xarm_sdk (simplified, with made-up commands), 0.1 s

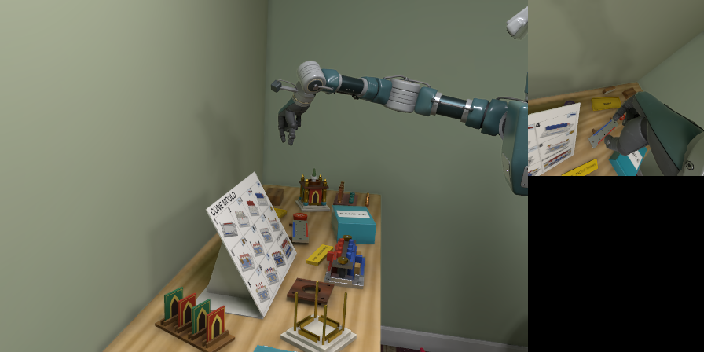R 721 -62 376, 1 -1 -100, 68 -73 1, 19, tips 15 22 125, 16 68 126, 6 44 75, -10 40 66, -21 39 59. Base. Camera 312 1363 617, 31 -92 -24, -94 -33 3
arm.set_servo_cartesian([721.0, -62.4, 375.7, 179.5, 0.0, 43.2])
arm.set_gripper_position(166)
arm.move_thumb(15.1, 21.9, 124.7)
arm.move_index(15.5, 67.6, 125.6)
arm.move_middle(6.5, 43.6, 74.6)
arm.move_ring(-9.7, 40.0, 66.0)
arm.move_little(-21.1, 38.8, 59.3)
base.move(0.0, 0.0, 0.0)

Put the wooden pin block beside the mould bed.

arm.set_servo_cartesian([717.0, -68.4, 372.4, 179.6, -0.1, 39.6])
arm.set_gripper_position(83)
arm.move_thumb(16.2, 32.4, 121.2)
arm.move_index(17.0, 55.6, 121.6)
arm.move_middle(6.5, 43.6, 73.6)
arm.move_ring(-9.7, 40.0, 64.9)
arm.move_little(-20.9, 38.8, 59.3)
